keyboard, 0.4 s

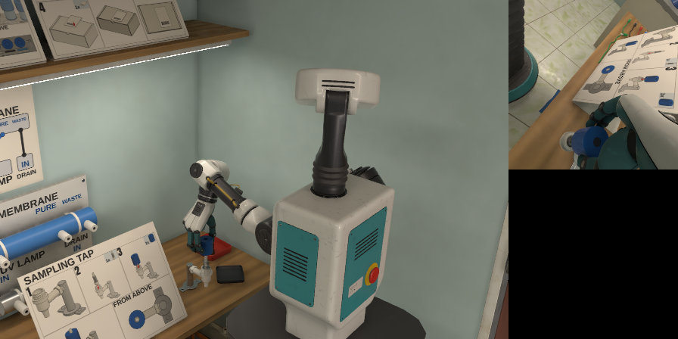R -120 934 1548, 15 97 17, -62 23 -75, 35, tips 15 21 124, 24 72 125, 7 72 125, -10 42 56, -22 42 51. Base. Camera 1902, 1 40 91, 100 -3 0

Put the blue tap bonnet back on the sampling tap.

> d1 f29 k1 q20 x15
